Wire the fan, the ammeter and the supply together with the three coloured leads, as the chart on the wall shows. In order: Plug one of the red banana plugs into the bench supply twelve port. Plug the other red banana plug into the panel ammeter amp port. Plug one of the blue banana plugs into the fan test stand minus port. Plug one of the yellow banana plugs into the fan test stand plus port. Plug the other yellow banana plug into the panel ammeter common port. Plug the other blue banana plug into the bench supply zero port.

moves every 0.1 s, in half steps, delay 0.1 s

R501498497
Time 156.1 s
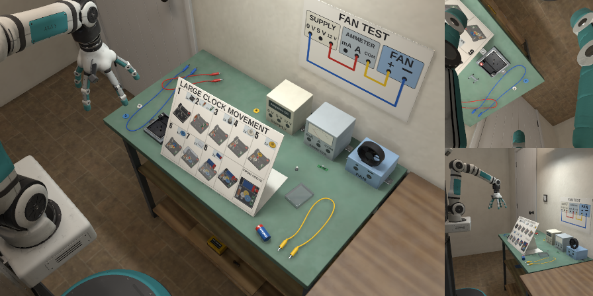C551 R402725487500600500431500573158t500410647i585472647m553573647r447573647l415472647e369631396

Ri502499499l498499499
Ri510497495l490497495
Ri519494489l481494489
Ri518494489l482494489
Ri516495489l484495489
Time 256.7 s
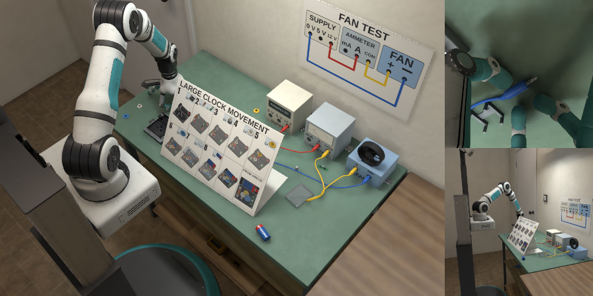C551 R434817556500600500569500572033t500475633i612463629m514520633r485520633l388463629e421674493

R501510497
R499504498
Rt500504500m498497500r502497500
Rt500505500m498496500r503496500
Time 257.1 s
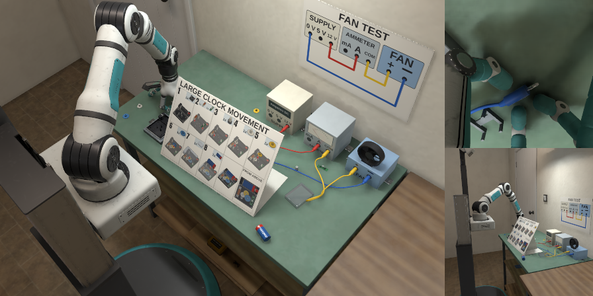C551 R434818556500600500569500572032t500476632i612463629m514520632r486519632l388463629e421675494

Rm498496500
Rt500504501m498496501r503497501
R500502496t500503501m498497501r503497501
Rt500503501m497497501r503497501
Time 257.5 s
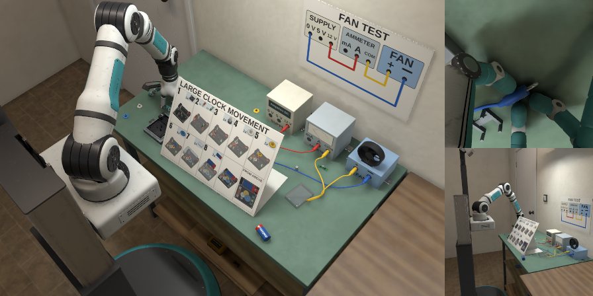C551 R435818556500600500569500572020t500483632i612463629m511515632r489515632l388463629e421675494

Rt500504500m497496500r503496500
Rt500504500m497496500r503496500
Rt500504500m497496500r502496500
Rt500499500m500501500r499500500
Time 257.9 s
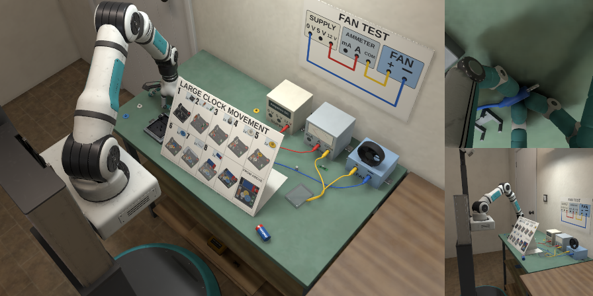C551 R435818556500600501569500572011t500486632i612463629m508511632r492511632l388463629e421675494

Rt500501499i498501502m499499499r500499499l502501502
Rt500502498i494502505m499499498r501499498l506502505
R500500496
R500494496i494502505l506502505
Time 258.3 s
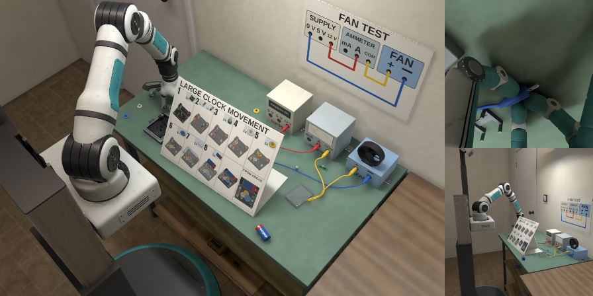C551 R435818556500600500569500572011t500487631i609465633m508511631r493511631l391465632e421675494

R500486496i494502505l506502505
R500478496
R502470495i494502504l506502505
R503464494i494502504l506502504
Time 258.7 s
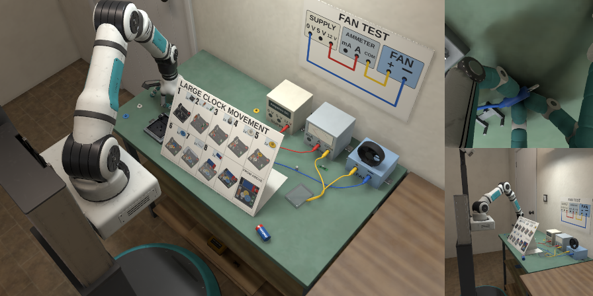C551 R435815556500600500569500572011t500487631i603467637m508511631r493511631l397466637e421673492

R505460493i494502504l506502504
R505458493i493502504l503501502
R505466493l503501502
R502482495
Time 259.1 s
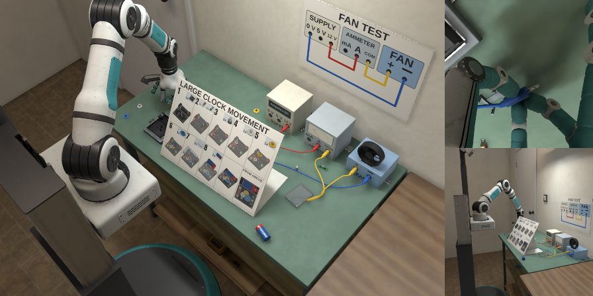C551 R436807555500600500569500572011t500487631i595469642m508511631r493511631l402468641e421667489

hold
R499498498
hold
R504494498499502498500
R510486497500508500500
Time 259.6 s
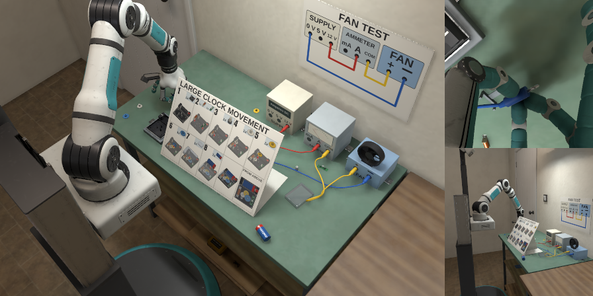C551 R436806555500600500569500572011t500487631i594469642m508511631r493511631l404469642e421667488

R522474500500518500500
R534462500502530499500
R547456505502540499500
R562460506500548500500
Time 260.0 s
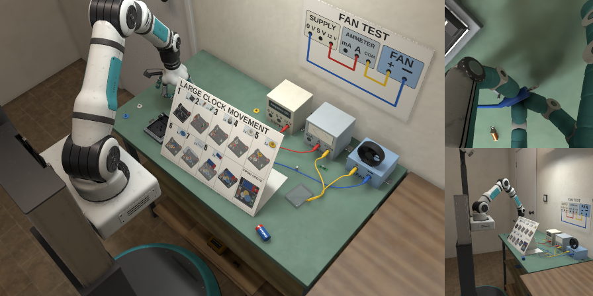C551 R441801555501600501580499559011t500487631i594469642m508511631r493511631l404469642e423664485

R573474514500552500500
R580490519500554500500
R584504522500554500500
R582512523500554500500m500498500r500498500
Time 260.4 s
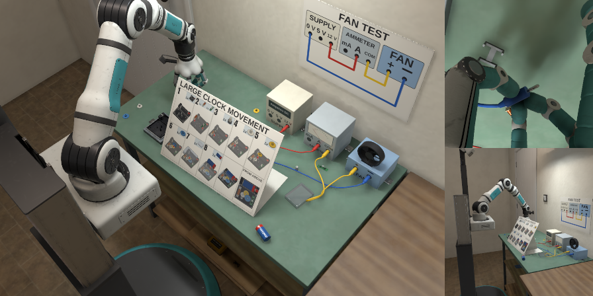C551 R457797559500600500597500525011t500487631i594469642m508511631r493511631l404469642e431669486

R577524523502554499500
R571536524502554499500
R564546523502550499500
R552552522502546499500
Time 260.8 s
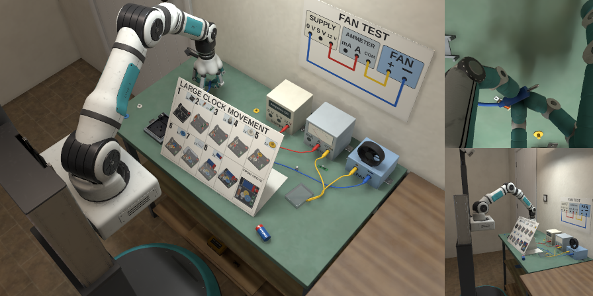C551 R473803565500600500599500485011t500487631i594469642m508511632r492511632l404469642e439681491

R540550515502538499500
R526544511502526499500
R516534505502516499500
R507526501
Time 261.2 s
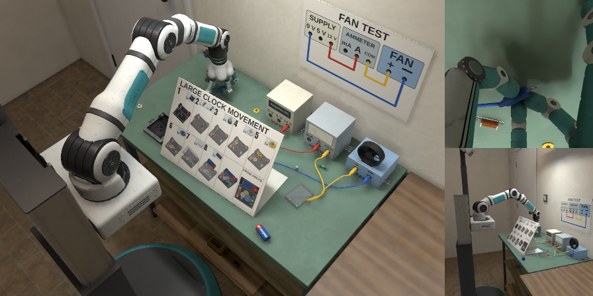C551 R481814569500600500592500461011t500487631i594469642m508511632r492511632l404469642e443693494

R502518499m499497498r501498498
R499510498
Rt500501499m500499499r500499499
R498508496t500501500m500501500r500500501
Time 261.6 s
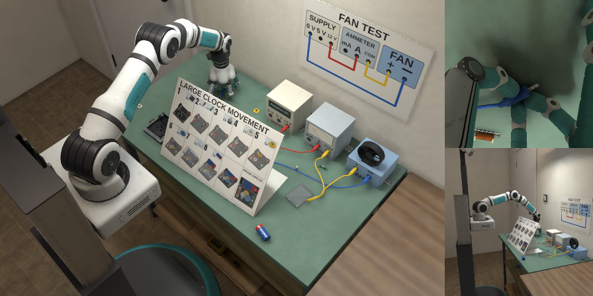C551 R482816569500600501591500459010t500487631i594469642m508510632r493510632l402468641e444694494

Rt500499500r499501500
Rm501501500r499501500
Rt500498500m501501500r499501500
Rm502501500r499501500
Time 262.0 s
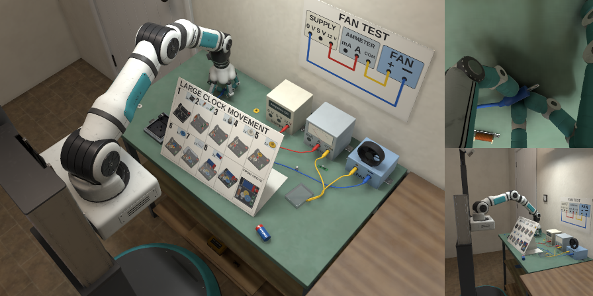C551 R482816569500600501591501459013t500485632i594469642m508512632r492512632l401468641e444694494

Rt500495500i501500499m503504500r497504500l502500501
Rt500492500i506499497m505507500r495507500l496498497
Rt500492501i516496490m505507501r495507501l491497493
Rl489496491
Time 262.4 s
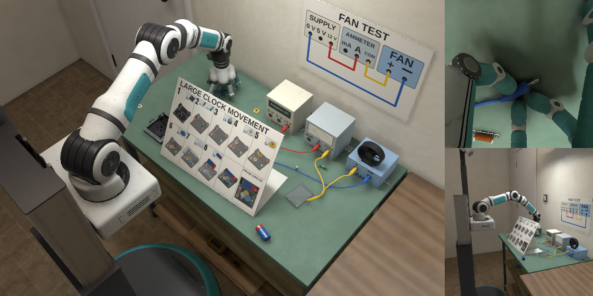C551 R482817569500600501591501459025t500479632i598468640m512517632r488516632l399467639e444695494

Ri514495488l487496489
Ri507497493l490496491
R500490496i503499497r499501500l496499497
R501484497i502499498l501500501
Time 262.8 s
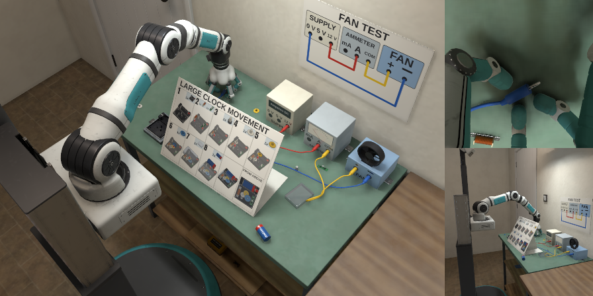C551 R481818569500600500591500459033t500475633i612464630m515520633r486519633l385463627e444694494

R500472496500494500500
R497462495500484500500i502499498
R496458493500468500500
R494466488500450500500
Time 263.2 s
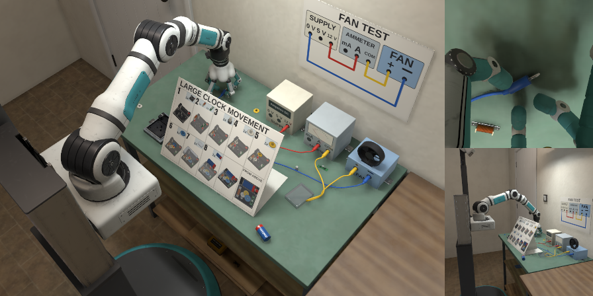C551 R481812568500600500594500467034t500475633i613463629m515520633r485520633l387463629e443689493

R494472485500434500500
R493476483500426500500
R493478483499424498500
R492476484499422498500
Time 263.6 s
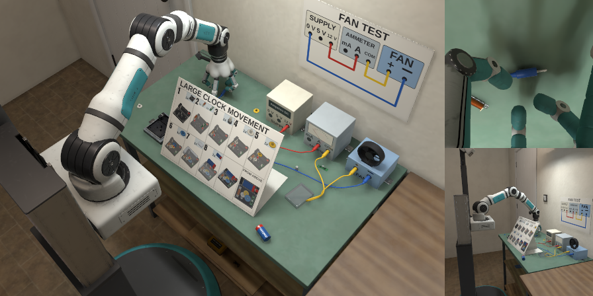C551 R480806566500600501599499516034t500475633i613463629m515520633r485520633l387463629e442683491

R491478482498422501500
R493478481498422501500
R493478483500424500500
R494478485500428500500
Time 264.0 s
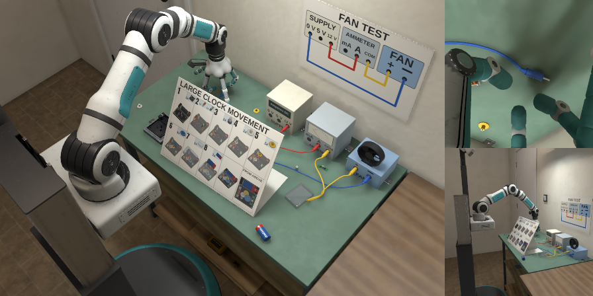C551 R478802562501600500574499567034t500475633i613463629m515520633r485520633l387463629e441678488

R494482485500440500500
R494488489500458500500
R496492493500476500500
R498494496500490500500
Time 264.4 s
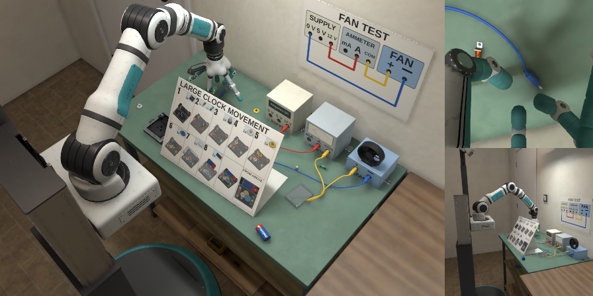C551 R477799560500600501543499590034t500475633i613463629m515520633r485520633l387463629e440675487

hold
R501498497
hold
R501506497
R501518497500498500500
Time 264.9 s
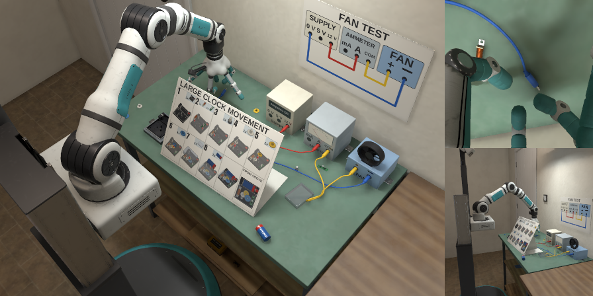C551 R477799560500600501541499591034t500475633i613463629m515520633r485520633l387463629e440675487

R502538499
R503558501498496501500
R503568501498496501500
R503562501
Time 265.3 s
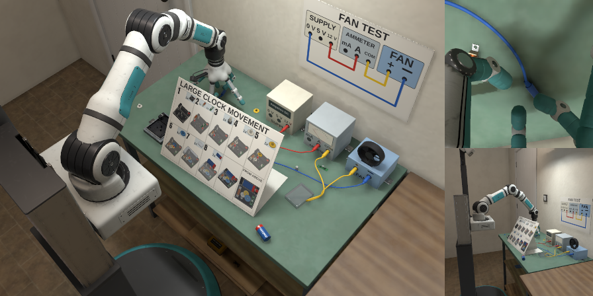C551 R478811561500600499538501592034t500475633i613463629m515520633r485520633l387463629e442683491

R500544500
R499528498
R498516496
R501510497
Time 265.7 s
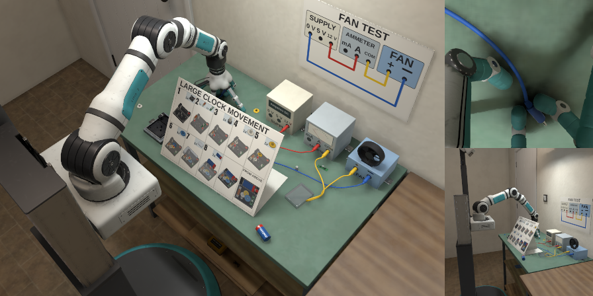C551 R478818561500600499538501592033t500475633i613463629m515520633r485520633l387463629e443688493

R501504497500498500500
hold
R500504496t500503500m498498500r502498500
Rt500504500m497497500r503497500
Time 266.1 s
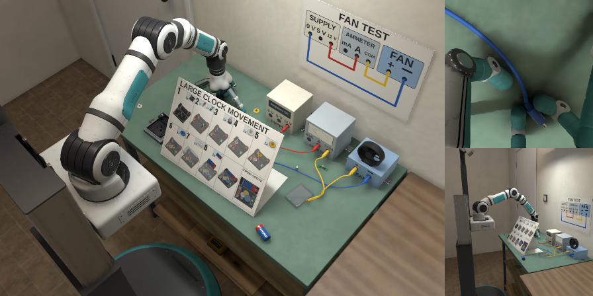C551 R478818561500600500538500593032t500476632i613463629m515519632r485519632l387463629e443688493

Rt500504501
Rt500504501m497497501r503497501
Rt500503501m498497501r502497501
Rt500504501m498497501r502497501
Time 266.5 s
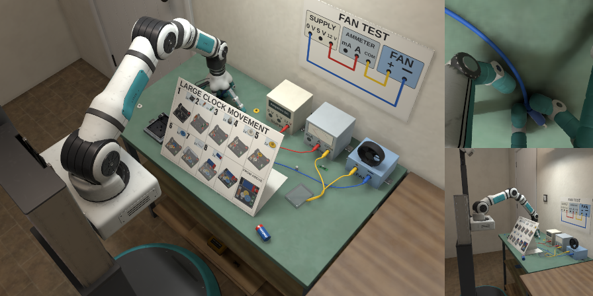C551 R478818561500600500538500593022t500482632i613463629m511515632r489515632l387463629e443688493

Rt500504501m497497501r503496501
Rt500504500m497497500
Rt500504500m497496500r503496500
Rt500504500m497496500r503496500
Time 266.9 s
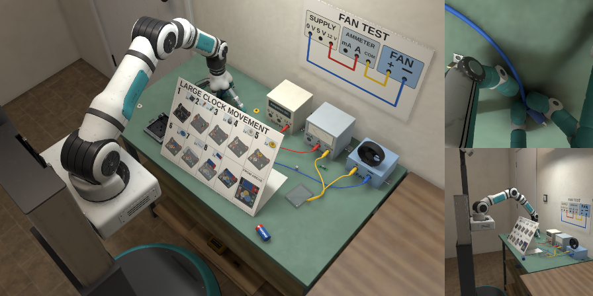C551 R478818561500600500538500593013t500487632i613463629m510512632r490512633l387463629e443688493

Rm496497500r504496500
Rt500501499i499500501m498500499r502500499
Rt500503498i497501503m496498498r504498498l503501503
Ri494502506l506502505
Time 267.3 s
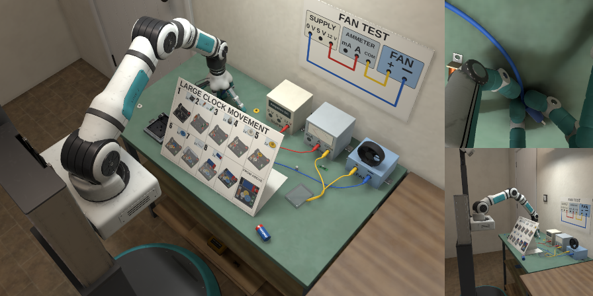C551 R478818561500600500538500593009t500490632i612463630m509510632r491510632l388463630e443688493

R497500495i493503507l507503506
R497494495t500502499i493503506l506502505
R498488496i494502505l506502505
R500480496i495501504r504498498l506502505
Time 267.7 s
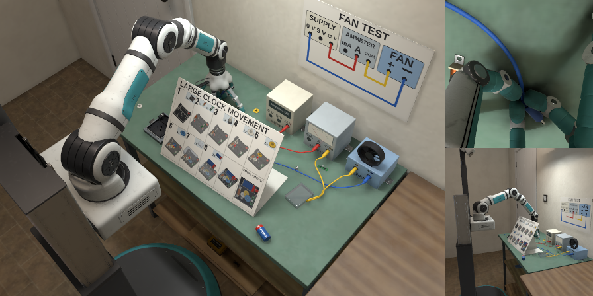C551 R478817561500600499538501593007t500492631i605466636m509509633r491509633l395466636e443688492

R501472497m496498498l506502504
R501464497l503501502
R499460498
R499456498l503501502
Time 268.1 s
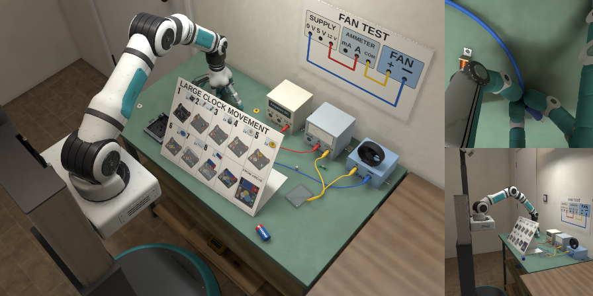C551 R478811561500600499538500593006t500492631i603467638m509509633r491509633l400468640e442683491

R499466498
R501482497
hold
hold
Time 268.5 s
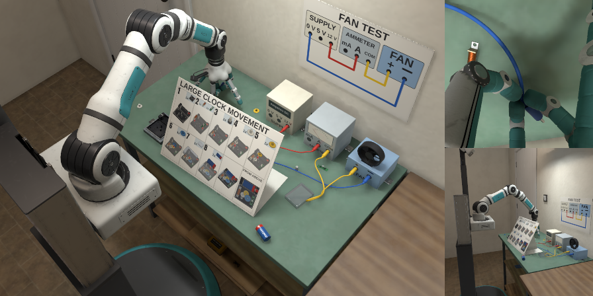C551 R478807561500600499538501593006t500492631i603467638m509508633r491508633l403468641e441681490

hold
R499490494500502500500
R499480489
R499466485502504499500
R498458479502504499500
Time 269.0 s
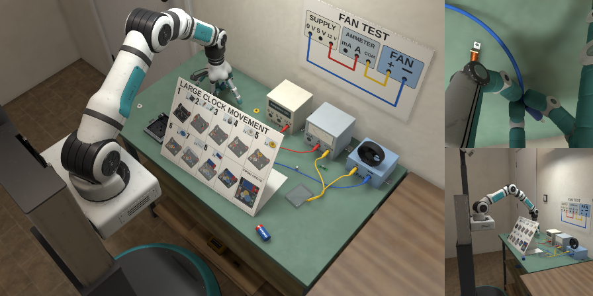C551 R478803560500600500539500592006t500492631i603467638m509508633r491508633l403468641e441677488

R502446470502506499500
R507438462502508499500
R516428453502510499500
R523424445500510500500
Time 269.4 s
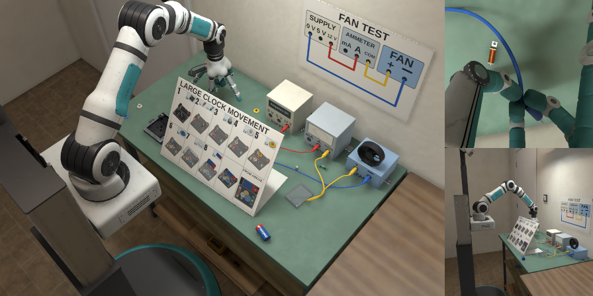C551 R479793554501600501543499590006t500492631i603467638m509508633r491508633l403468641e439666480

R532430436500510500500
R541442431502512499500
R552460426502512499500
R560476424502512499500
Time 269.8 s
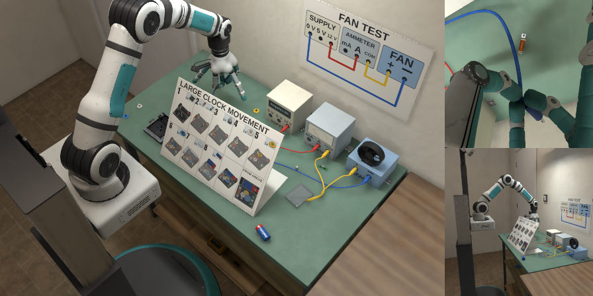C551 R487779541502600503551497586006t500492631i603467638m509508633r491508633l403468641e440655469

R562496425502512499500
R561514430502512499500
R556534435501512497500
R553552441501510497500
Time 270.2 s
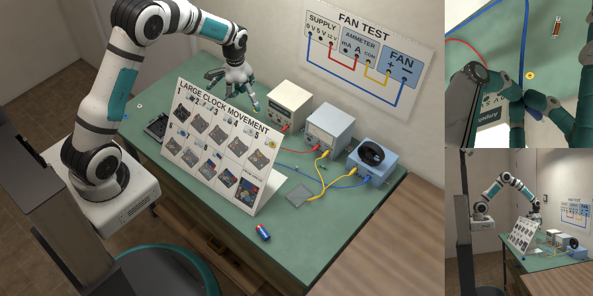C551 R501781524503600504559495581006t500492631i603467638m509508633r491508633l403468641e446654463

R546562449503508496500
R537568458503508496500
R527570470504508495500
R521570480504506495500
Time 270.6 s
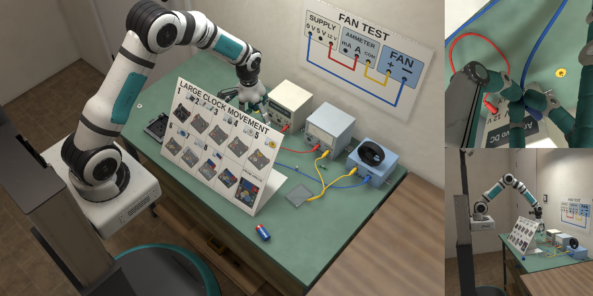C551 R509794516505600505563493577006t500492631i603467638m509508632r491508633l403468641e454660463

R517562489504504495500
R513550495504502495500
R510538502504502495500
R506528503
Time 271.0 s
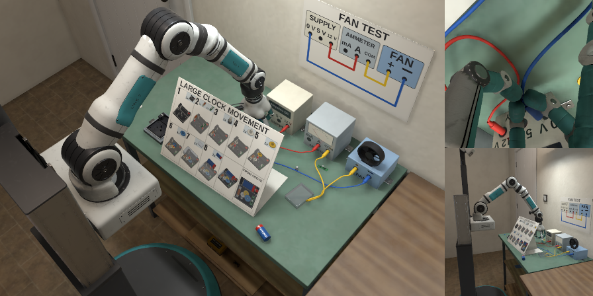C551 R513807515508599508565489575006t500492631i603467638m509508632r491508633l403468641e459667466

R507518505504500498500
R506510503
R504504503
R500500500
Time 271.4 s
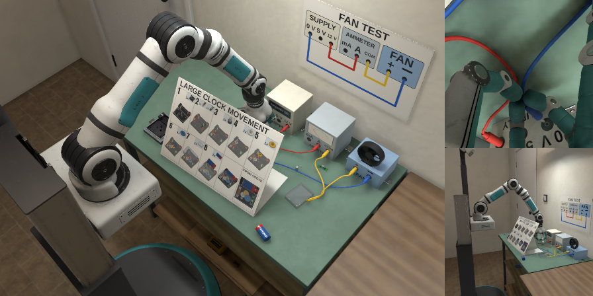C551 R514811516509599510565487575006t500492631i603467638m509508632r491508633l403468641e460669467

hold
hold
R502496499
R504496503496502502500
R507496505495502503500
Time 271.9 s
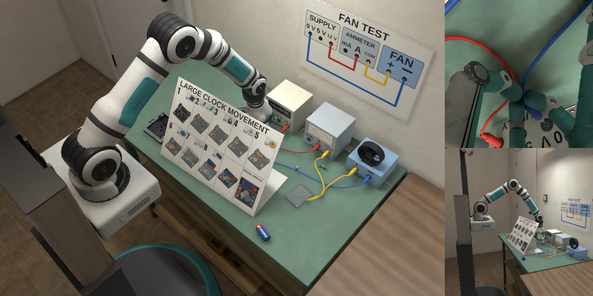C551 R515810516509599510565487575006t500492631i603467638m509508632r491508633l403468641e460670467

R507496505496502505500
R507496505
R507496505
R506498503504500495500
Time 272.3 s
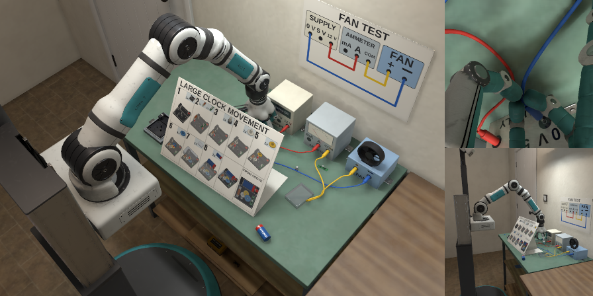C551 R516810518506600507566491574006t500492631i603467638m509508632r491508633l403468641e461672468

R504498503507500492500
R504498503511500490500
R505498504514500488500
R506498503514500488500
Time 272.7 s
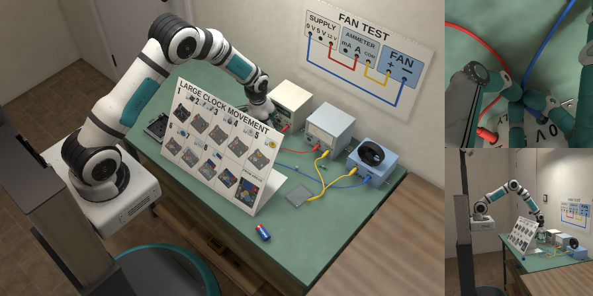C551 R517810519512599512566483574005t500492631i603467638m509507632r491507632l403468641e460670467

R507496505512500489500
R508496507511500490500t500502499
R507496505509500491500
R506496503
